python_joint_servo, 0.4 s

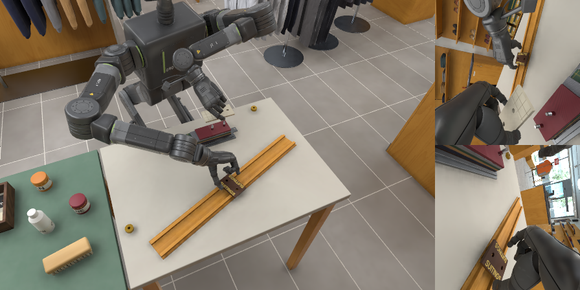R joints 107 46 -105 88 121 -38 -81, 620 -153 46, 53 6 -85, -12 99 0, 45, tips 15 5 124, 15 88 126, 6 43 74, -10 40 66, -21 39 60. L joints 126 -1 -97 109 72 -102 76, 429 -40 144, 18 50 -85, -95 32 -1, 32, tips 15 -13 124, 15 -77 125, 7 -45 63, -10 -42 56, -22 -42 51. Torso joints 175. Base. Camera 1026 -527 872, -50 40 -76, 63 78 0
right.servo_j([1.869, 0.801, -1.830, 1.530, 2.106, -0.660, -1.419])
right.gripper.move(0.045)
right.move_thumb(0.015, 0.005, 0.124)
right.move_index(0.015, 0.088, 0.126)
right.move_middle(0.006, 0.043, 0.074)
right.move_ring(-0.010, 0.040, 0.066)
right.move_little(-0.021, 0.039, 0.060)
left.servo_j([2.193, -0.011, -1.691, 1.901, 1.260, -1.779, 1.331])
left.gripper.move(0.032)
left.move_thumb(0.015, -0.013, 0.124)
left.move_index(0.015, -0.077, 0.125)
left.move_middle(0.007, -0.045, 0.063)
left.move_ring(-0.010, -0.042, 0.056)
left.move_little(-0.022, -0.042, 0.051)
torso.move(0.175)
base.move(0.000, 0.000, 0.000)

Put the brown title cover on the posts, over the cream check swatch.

right.servo_j([1.869, 0.800, -1.831, 1.530, 2.106, -0.659, -1.418])
right.move_index(0.015, 0.089, 0.126)
right.move_middle(0.006, 0.044, 0.074)
right.move_little(-0.022, 0.039, 0.059)
left.servo_j([2.193, -0.042, -1.680, 1.874, 1.300, -1.822, 1.374])
left.gripper.move(0.017)
left.move_thumb(0.015, -0.036, 0.120)
left.move_index(0.018, -0.055, 0.120)
left.move_middle(0.007, -0.044, 0.064)
left.move_ring(-0.010, -0.043, 0.056)
left.move_little(-0.021, -0.041, 0.051)
